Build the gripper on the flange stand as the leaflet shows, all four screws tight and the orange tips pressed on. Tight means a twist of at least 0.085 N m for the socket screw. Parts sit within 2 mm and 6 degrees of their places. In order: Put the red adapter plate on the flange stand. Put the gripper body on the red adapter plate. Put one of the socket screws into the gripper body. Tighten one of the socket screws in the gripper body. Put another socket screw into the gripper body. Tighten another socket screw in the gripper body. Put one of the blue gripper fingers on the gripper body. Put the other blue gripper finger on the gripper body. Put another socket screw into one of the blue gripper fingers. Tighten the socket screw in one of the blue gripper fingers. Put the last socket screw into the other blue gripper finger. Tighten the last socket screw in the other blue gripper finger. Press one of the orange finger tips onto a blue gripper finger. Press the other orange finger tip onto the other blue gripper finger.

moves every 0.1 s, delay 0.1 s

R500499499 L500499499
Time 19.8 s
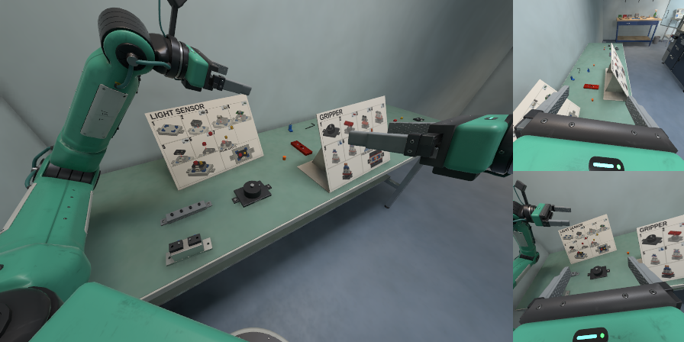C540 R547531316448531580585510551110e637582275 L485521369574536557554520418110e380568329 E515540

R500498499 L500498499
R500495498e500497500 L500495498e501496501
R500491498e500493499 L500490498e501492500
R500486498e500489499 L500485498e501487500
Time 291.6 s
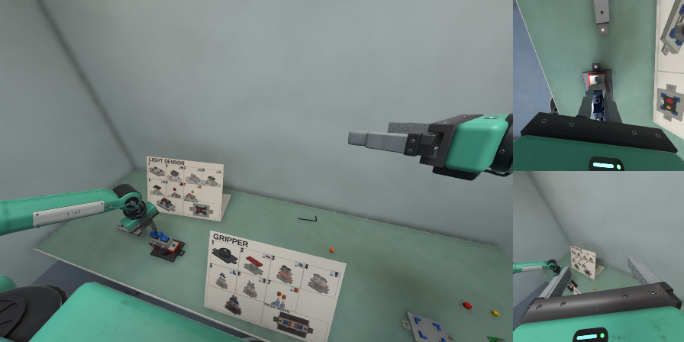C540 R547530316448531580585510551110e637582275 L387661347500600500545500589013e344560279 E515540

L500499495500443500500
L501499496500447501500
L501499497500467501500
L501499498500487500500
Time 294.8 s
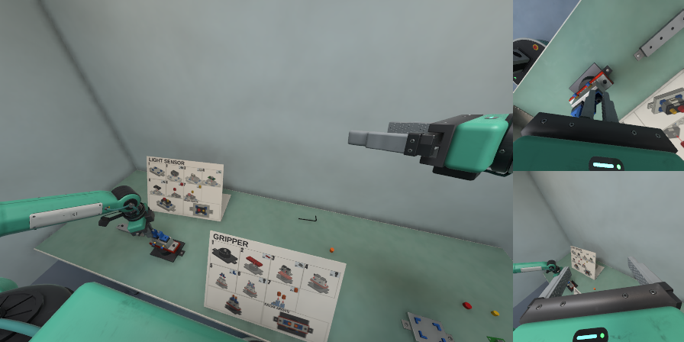C539 R547530316448531580585510551110e637582275 L387661346500600500465500594013e344560278 E515540

L501499502500557500500
L501498502500558500500
L502498502500558500500
L503498502500554500500
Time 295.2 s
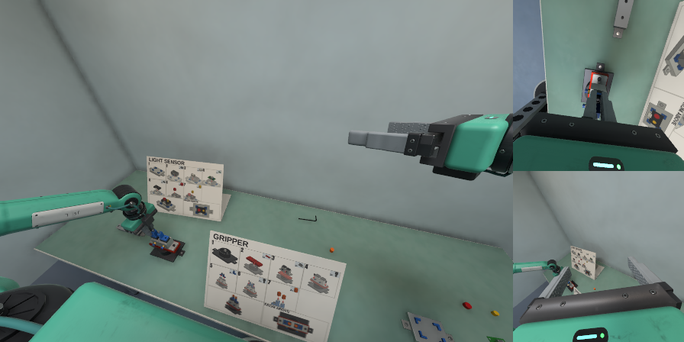C539 R547530316448531580585510551110e637582275 L387661347500600500537500593008e344560279 E515540

L502498500501534500500
L502498499501513500500
L501498498500502500500
hold
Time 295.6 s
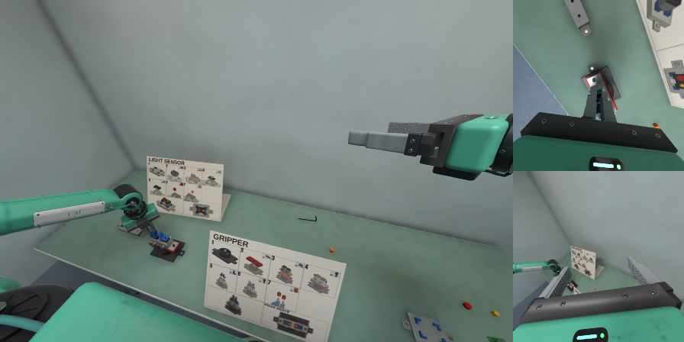C540 R547530316448531580585510551110e638582275 L388661347500600501578500562008e344561279 E515540

L501498499500496500515
L500498497500477500505
L499498496500456500500
L498499495500445500500
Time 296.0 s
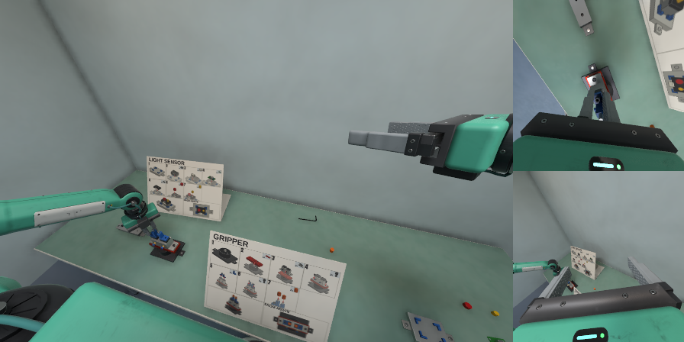C540 R547530316448531580585510551110e638582275 L388661347500600500570500572013e344561279 E515540

L499499496500443500500
L500499496500442500500
L501499496500446500500
L501499496500465500500
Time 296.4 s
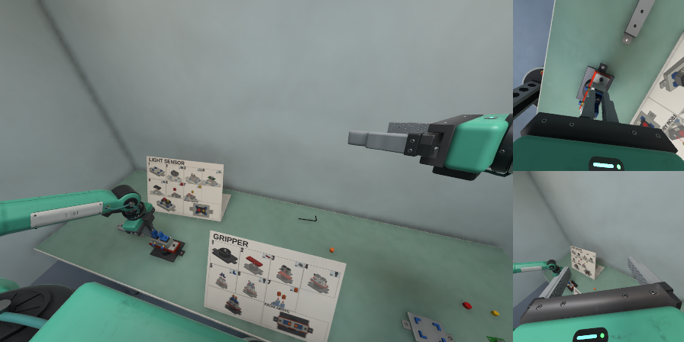C539 R547530316448531580585510551110e637582275 L387661346500600500495500600013e344560278 E515540

hold
hold
hold
L501499501500523500486
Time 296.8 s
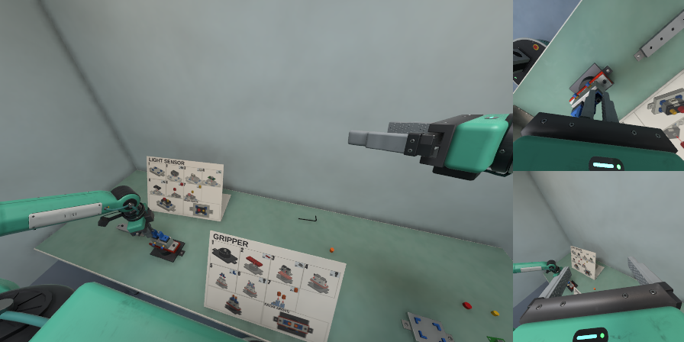C539 R547530316448531580585510551110e637582275 L387661345500600500465500594013e343559278 E515540

L501499502500547500500
L501499502500557500500
L502498501501558500500
L503498501501558500500
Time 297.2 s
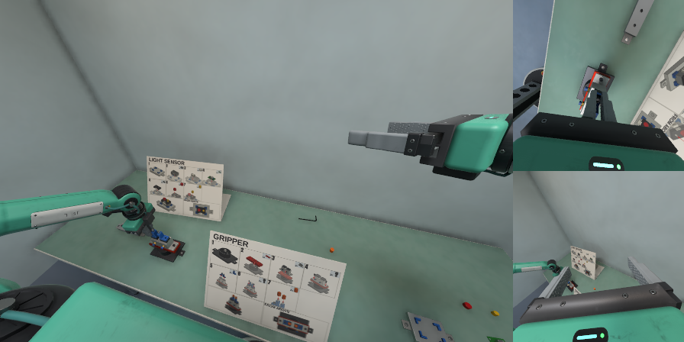C539 R547530316448531580585510551110e638582275 L387661346500600500517500598009e344560278 E515540

L503499501500554500500
L502499500500535500500
hold
hold
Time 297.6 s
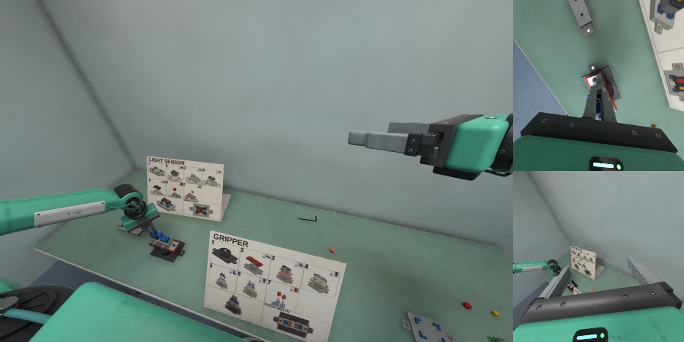C539 R547530316448531580585510551110e638582275 L388661347500600500578500563008e344561279 E515540

hold
L500498498500477500514
L500498496500453500505
L499499495500443500500
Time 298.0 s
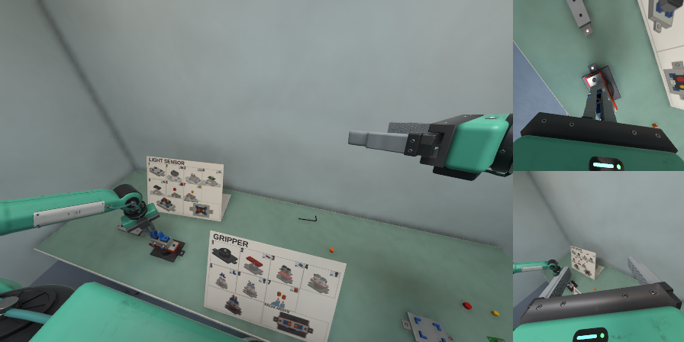C540 R547530316448531580585510551110e638582275 L388661347500600500571500570015e344560279 E515540

L499499495500442500500
L500499496500442500500
L501499496500446500500
L501499497500466500500
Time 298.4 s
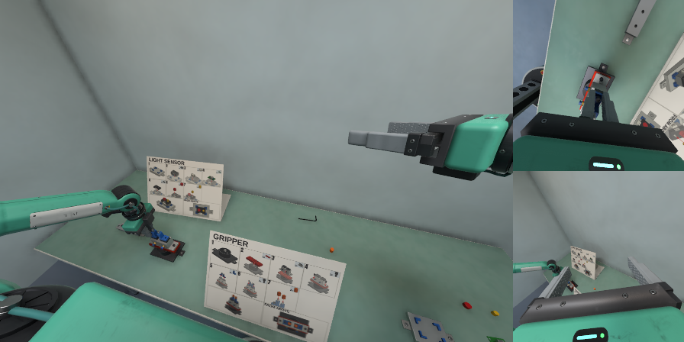C539 R547530316448531580585510551110e637582275 L387661346500600500495500600013e344560278 E515540

L501498498500487501500
L501498499
L501499499500500500500
hold
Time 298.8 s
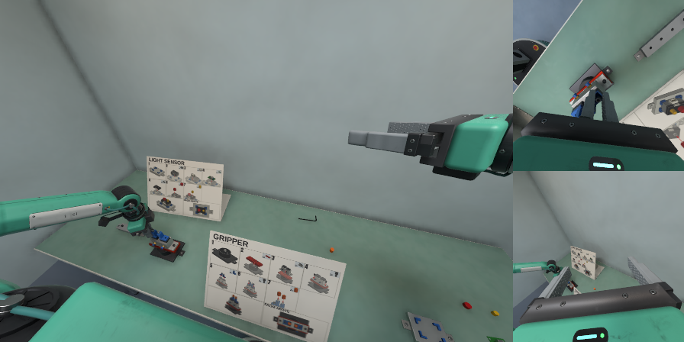C539 R547530316448531580585510551110e637582275 L387661345500600500465500594013e344560278 E515540

L500499499500504500486
L500498500500523500500
L501498501500544500500
L501498502501556500500
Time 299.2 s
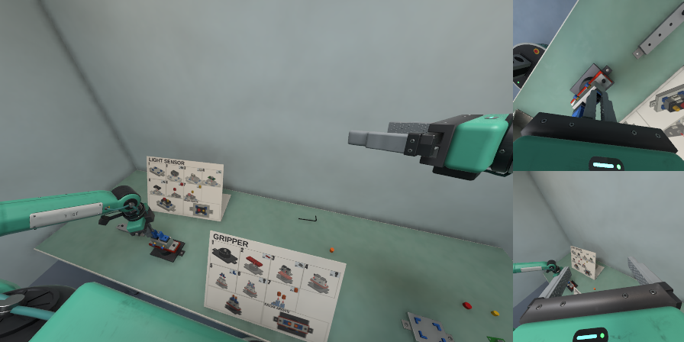C539 R547530316448531580585510551110e637582275 L387661346500600500478500597009e344560278 E515540

L502498502501558499500
L502498502500558500500
L503498501500554500500
L502498501500534500500
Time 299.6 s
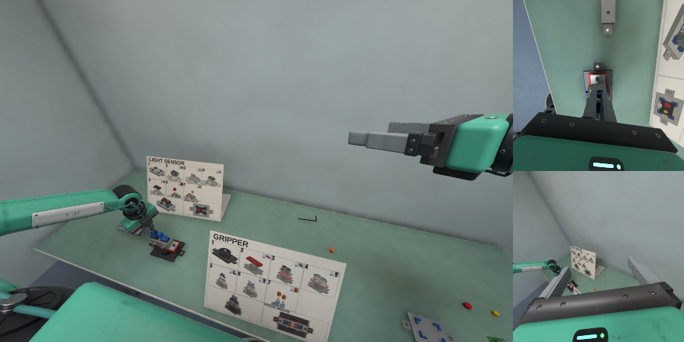C539 R547530316448531580585510551110e638582275 L388661347500600500556500583009e344560279 E515540

L502498499500513500500
L501498499
hold
L501498498500496500514
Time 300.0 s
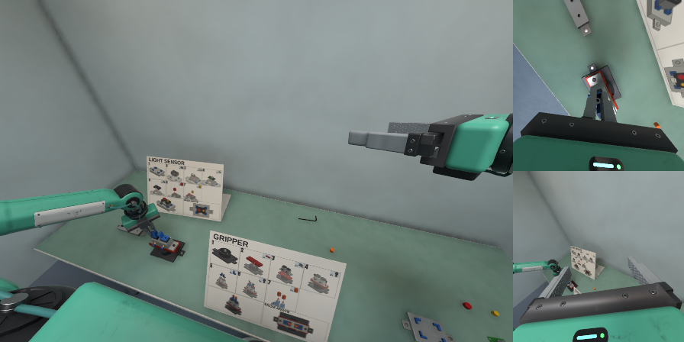C540 R547530316448531580585510551110e638582275 L388661347499600500579500562009e344561279 E515540

L500498497500477500505
L499498496500456500500
L498499496501445500500
L499499495501442500500
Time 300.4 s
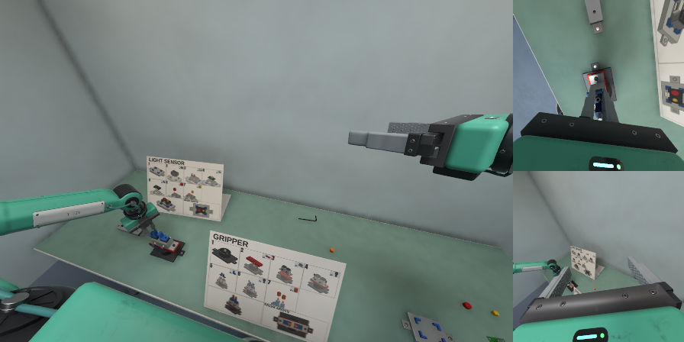C539 R547530316448531580585510551110e637582275 L388661347500600500555500583014e344560279 E515540

L500499495500442500500
L501499496500446500500
L501499497500465500500
hold
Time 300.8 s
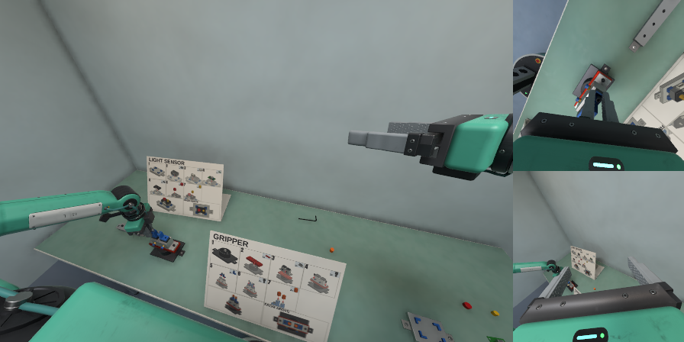C539 R547530316448531580585510551110e637582275 L387661346500600501477499597014e344559278 E515540

hold
hold
L500499500500523500486
L500499501500547500500
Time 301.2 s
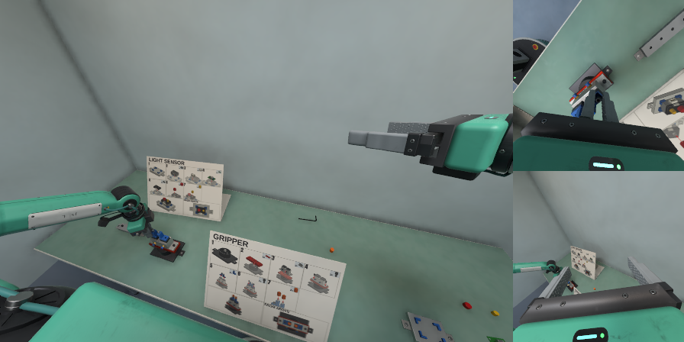C539 R547530316448531580585510551110e637582275 L387661345500600501465499594014e343559278 E515540

L501499502500557500500
L502499502500558500500
L503499502500558500500
L503499501500554500500
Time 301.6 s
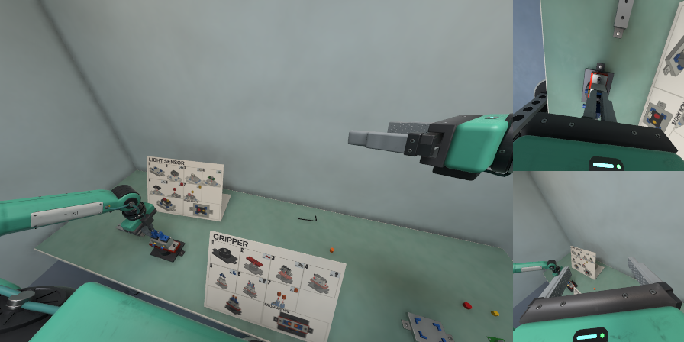C540 R547530316448531580585510551110e637582275 L387661347500600500538500593009e344560278 E515540

L503499500500535500500
hold
hold
hold
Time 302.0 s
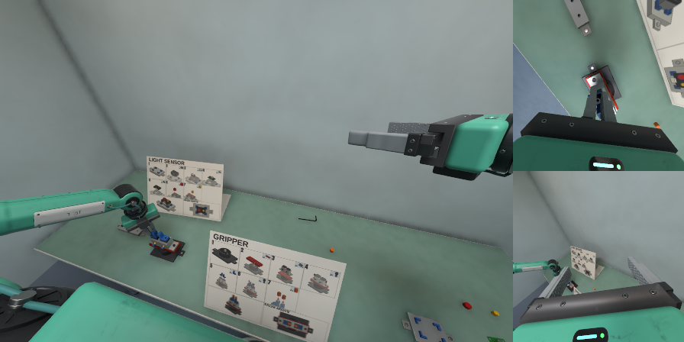C539 R547530316448531580585510551110e638582275 L388661347500600500579500562009e344561279 E515540

L500499497500477500514
L500499496500454500505
L499498495500443500500
L499498496500442500500
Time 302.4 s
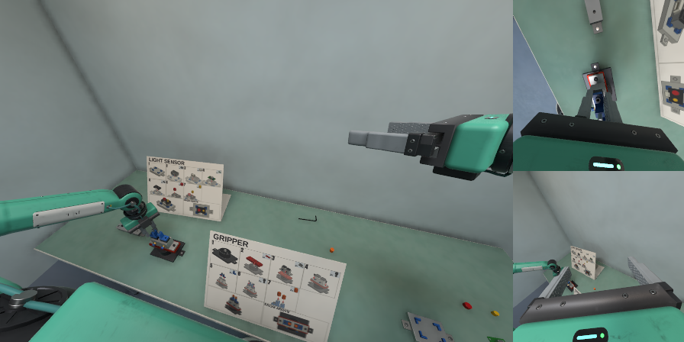C539 R547530316448531580585510551110e637582275 L388661347500600500555500583014e344560279 E515540

L500499496500442500500
L501499496500446501500
L501499497500466501500
L501498498500487500500
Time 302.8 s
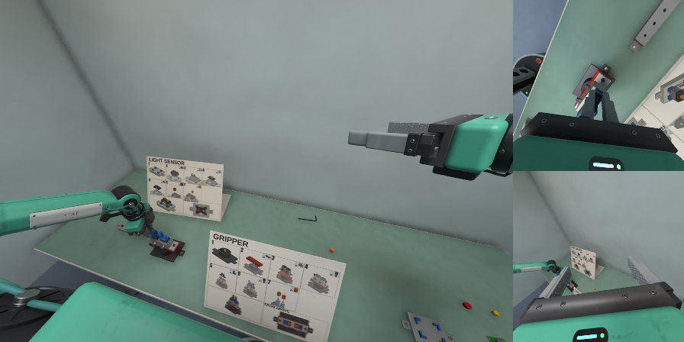C539 R547530316448531580585510551110e637582275 L387661345500600500477500597014e344559278 E515540

hold
hold
L500499500501523500486
L500499501501547500500
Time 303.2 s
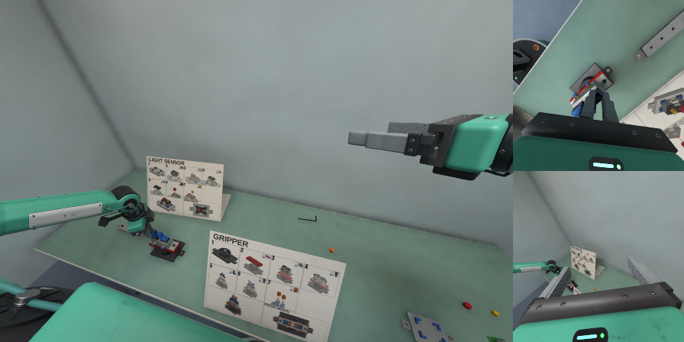C539 R547530316448531580585510551110e637582275 L388661345500600500466500594014e344559278 E515540

L501499502500557500500
L502499502500558500500
L502499501500558500500
L503499501500554500500
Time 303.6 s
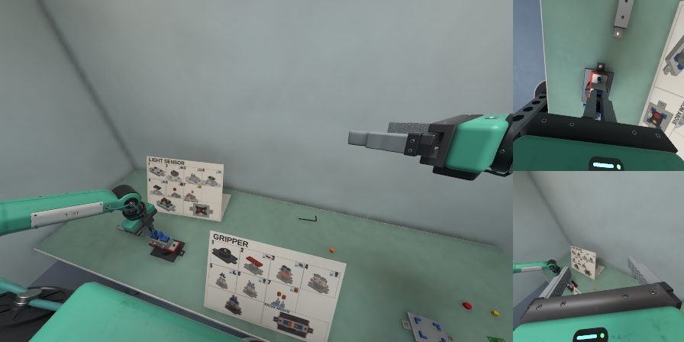C540 R547530316448531580585510551110e638582275 L388661346500600500538500593009e344560278 E515540

L502499500500534500500
L502499499500513500500
L501499499
hold
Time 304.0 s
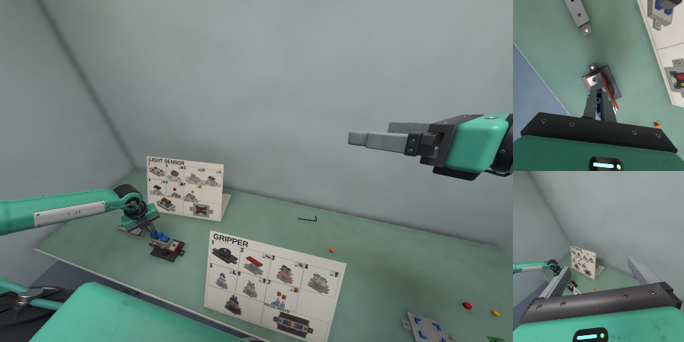C539 R547530316448531580585510551110e637582275 L388661347500600500579500562009e344561279 E515540

L501499499500496500514
L500499498501477500505
L499499496501456500500
L498499496500445500500
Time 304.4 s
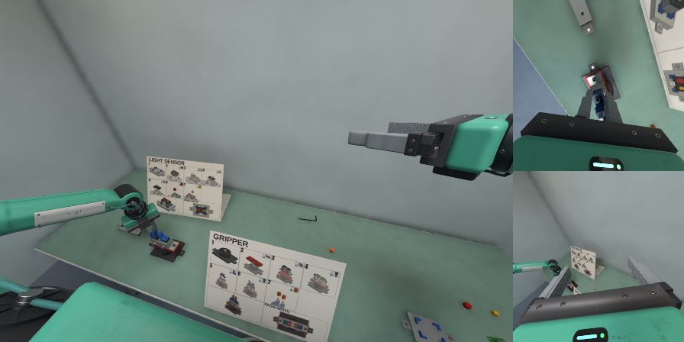C539 R547530316448531580585510551110e637582275 L388661347500600500570500571021e344561279 E515540

L499499496500442500500
L500499495500442500500
L501498495500446500500
L501498497500466500500
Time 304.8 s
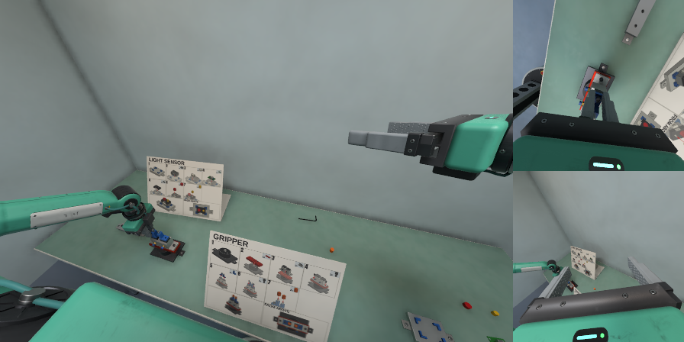C539 R547530316448531580585510551110e637582275 L387661346500600500496500600014e344559278 E515540

L501498498500487500500
L501499499
hold
L501499499500504500486
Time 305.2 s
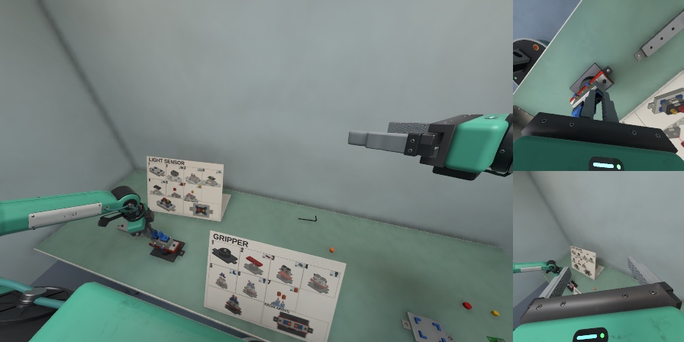C539 R547530316448531580585510551110e637582275 L387661345500600500466500594014e343559278 E515540

L500498500500523500500
L500499501500544500500
L501499502500555500500
L502498502501558500500
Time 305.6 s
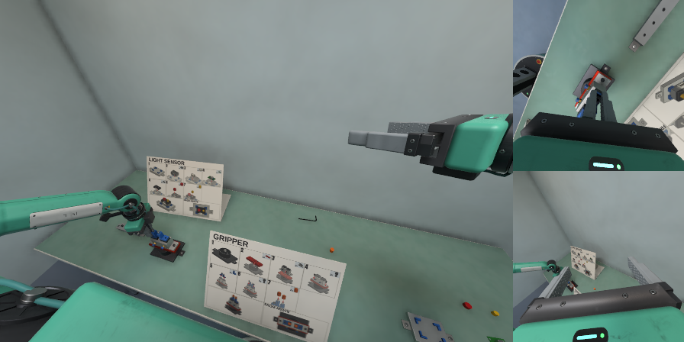C540 R547530316448531580585510551110e637582275 L387661346500600500497500600009e344559278 E515540

L503498502501558500500
L503498501500554500500
L502498500500534500500
L501498499500513499500
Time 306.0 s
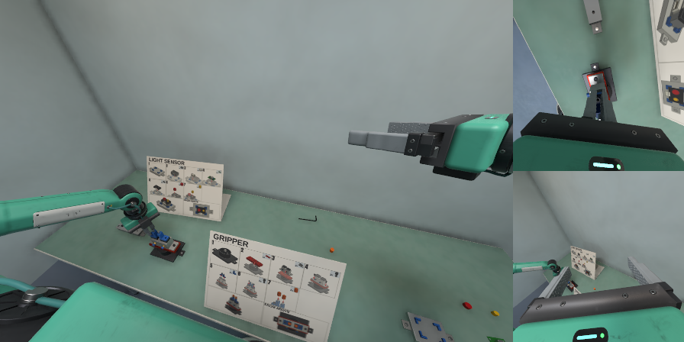C540 R547530316448531580585510551110e638582275 L388661347499600500571500570009e344561279 E515540

L501498499
L501498499500500500500
hold
L501498499500496500515
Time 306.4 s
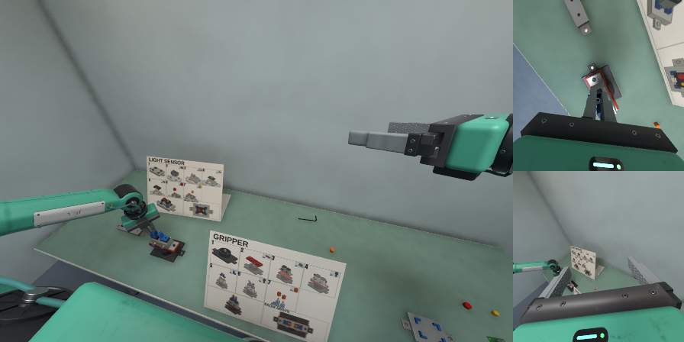C539 R547530316448531580585510551110e638582275 L388661347500600500579500562008e344561279 E515540

L500498498500477500505
L499499496501456500500
L499499495501444500500
L500499495500442500500
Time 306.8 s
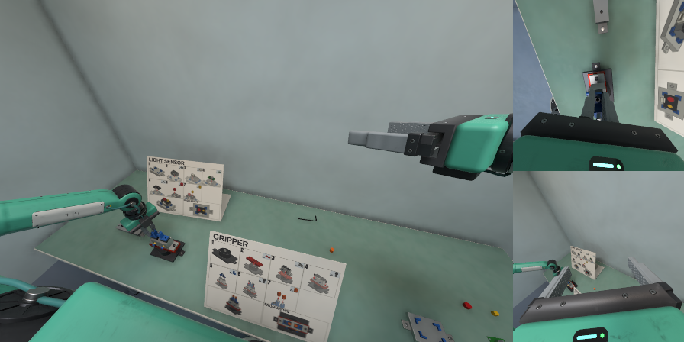C540 R547530316448531580585510551110e637582275 L388661347500600501546499589013e344560279 E515540

L500499495500442500500
L500499496500446500500
L501499497500466500500
L501498498500487500500
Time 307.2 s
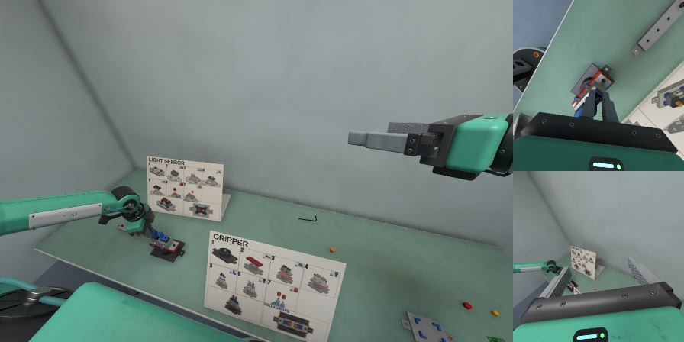C539 R547530316448531580585510551110e637582275 L387661345500600501470499595013e344559278 E515540

hold
hold
L500499500500523500486
L500499502500547500500
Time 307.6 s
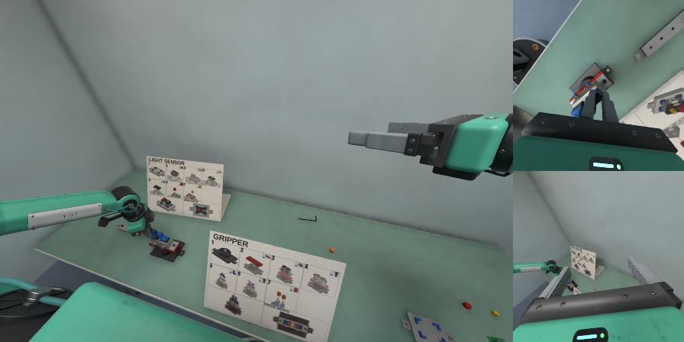C539 R547530316448531580585510551110e637582275 L387661345500600501468499595013e343559278 E515540

L501499502500557500500
L502499502500558500500
L503499502500558500500
L504499501500554500500
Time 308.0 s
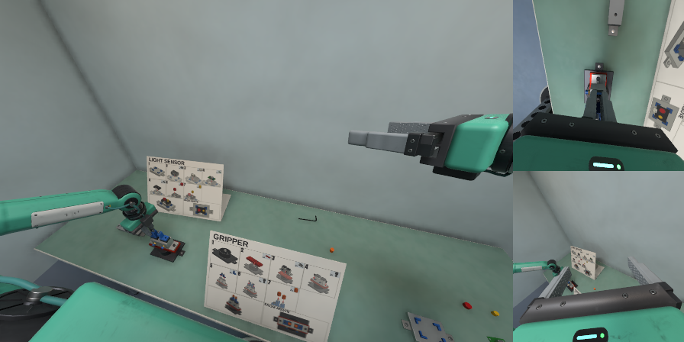C539 R547530316448531580585510551110e638582275 L388661347500600500547500588008e344560278 E515540

L503499500501534500500
L502499499501513500500
L501499498500502500500
hold
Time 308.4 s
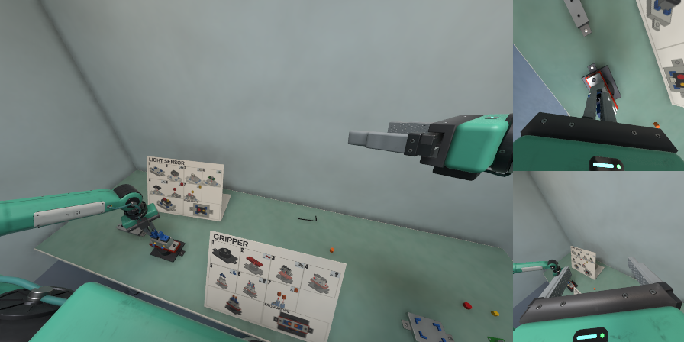C539 R547530316448531580585510551110e638582275 L388661347500600501579500562008e344561279 E515540

hold
L501499499
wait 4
L500499498500477500514
L499499496501454500505
L498498495501443500500
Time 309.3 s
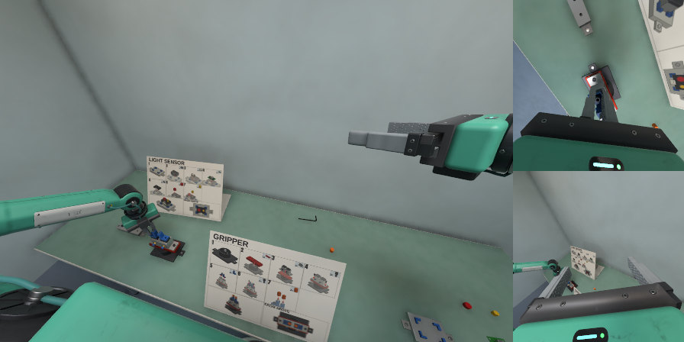C539 R547530316448531580585510551110e637582275 L388661347500600500571500571022e344561279 E515540

L499498495500442500500
L500499496500442500500
L501499496500447501500
L501499497500466501500
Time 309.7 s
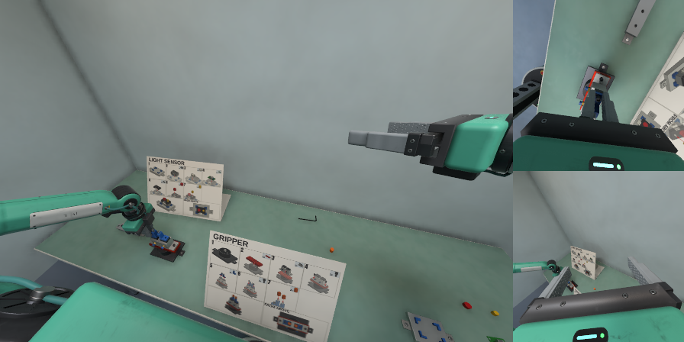C539 R547530316448531580585510551110e637582275 L387661346500600501496499600013e344559278 E515540

L501499498500487500500
hold
L500498499500500500500
L500498499500504500486
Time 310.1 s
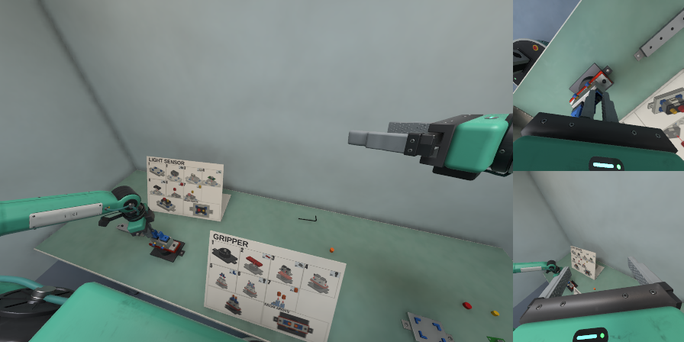C539 R547530316448531580585510551110e637582275 L387661345500600500466499594013e344559278 E515540

L500499500500523500500
L501499501500544500500
L501499502500555500500
L502499502500558500500
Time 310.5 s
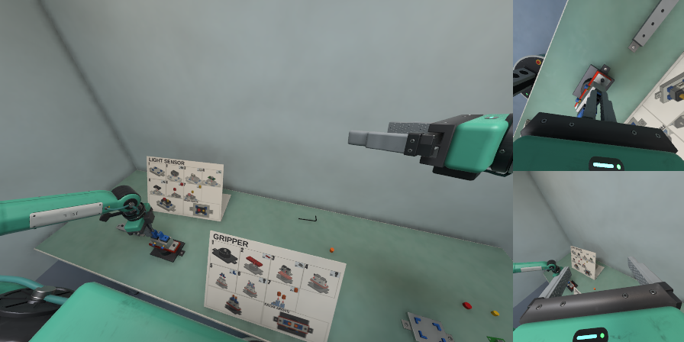C539 R547530316448531580585510551110e637582275 L387661346499600500497500600008e344559278 E515540

L503499502500558500500
L503499501500554500500
L503499500500534500500
L502499499500513500500
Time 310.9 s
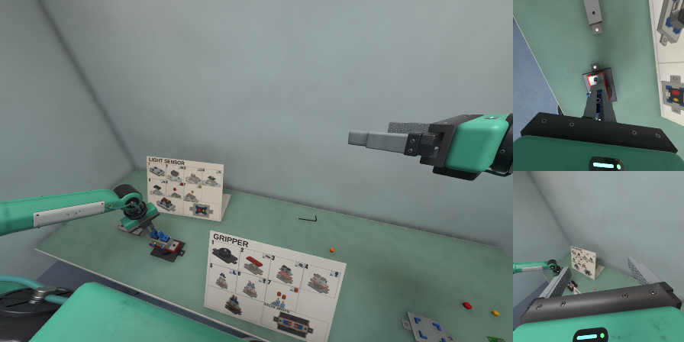C539 R547530316448531580585510551110e638582275 L388661347499600500571500570008e344561279 E515540

hold
hold
L500499497500476499514
L500499496500453500505
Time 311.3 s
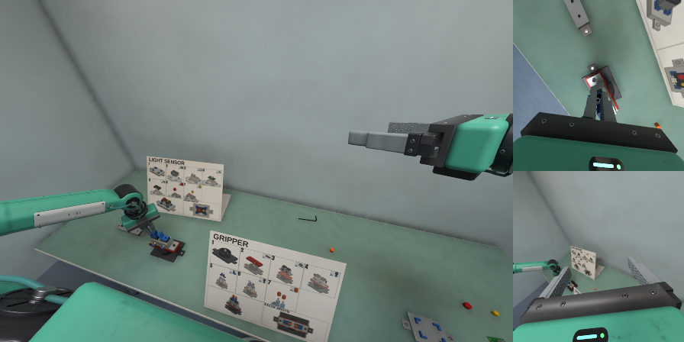C539 R547530316448531580585510551110e638582275 L388661347499600501579500562008e344561279 E515540

L499499496500443500500
L499499496501443500500
L499498495501442500500
L501498495500446500500
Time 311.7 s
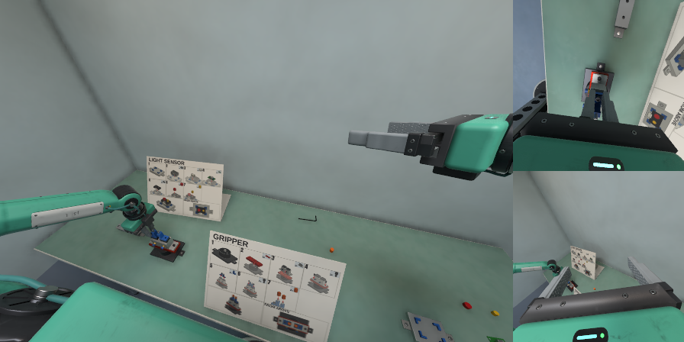C539 R547530316448531580585510551110e637582275 L387661346500600501517500599013e344560278 E515540

L501498497500465500500
hold
hold
L501499499500500500500
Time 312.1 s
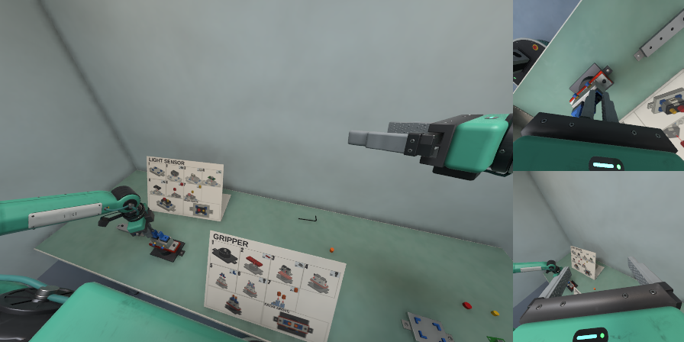C539 R547530316448531580585510551110e637582275 L387661345500600501465499594013e344559278 E515540

hold
hold
L500499500500523500487
L500499501500547500500
L501499501500557500500
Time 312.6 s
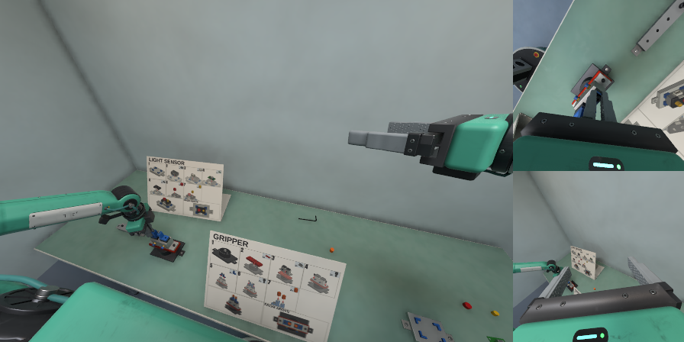C539 R547530316448531580585510551110e637582275 L387661346500600501486499599008e344559278 E515540

L501499502500558500500
L502499502500558500500
L503499501500554500500
L502499500500535500500
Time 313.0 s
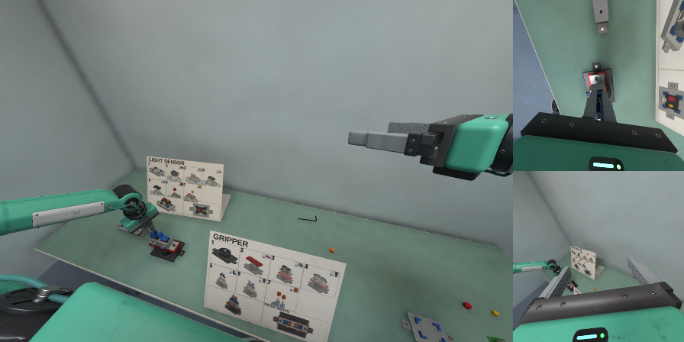C539 R547530316448531580585510551110e637582275 L388661347500600500564500577008e344560279 E515540

hold
L501499499
L501499499501500500500
hold
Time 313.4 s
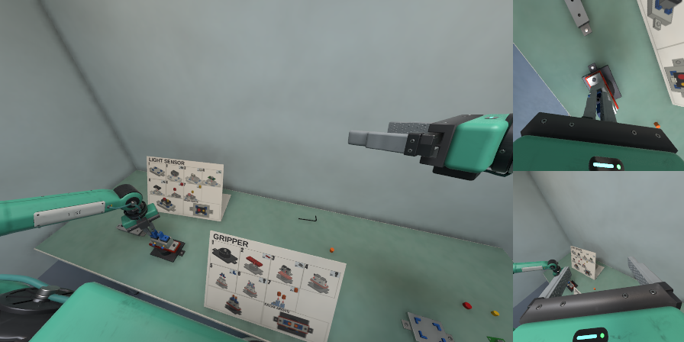C539 R547530316448531580585510551110e637582275 L388661347500600500579500562008e344561279 E515540

L501499499500500500500
hold
hold
L500499498500477500514
